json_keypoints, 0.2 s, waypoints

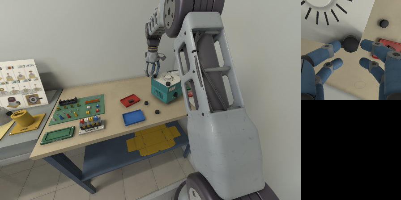R 972 -79 171, 0 0 -100, -60 80 0, 33, tips 18 -24 146, 18 24 147, -18 23 146, -18 -24 146. Base. Head -19 39. Camera 321 162 502, 74 -26 -63, -33 -94 0
{"arm": {"points": [972.4, -79.6, 290.7, 988.1, -100.5, 170.6, 956.6, -58.5, 170.7], "thumb": [18.4, -24.1, 146.4], "index": [18.4, 24.5, 146.9], "middle": [-18.4, 23.5, 146.4], "ring": [-18.4, -23.8, 146.5]}, "base": [0.0, 0.0, 0.000], "head": [-0.334, 0.677]}

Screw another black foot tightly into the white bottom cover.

{"arm": {"points": [965.7, -74.9, 290.1, 988.7, -87.5, 170.1, 942.6, -62.0, 170.1], "thumb": [18.4, -24.8, 146.5], "index": [18.4, 25.2, 146.9], "middle": [-18.4, 22.9, 146.2], "ring": [-18.4, -23.5, 146.7]}}
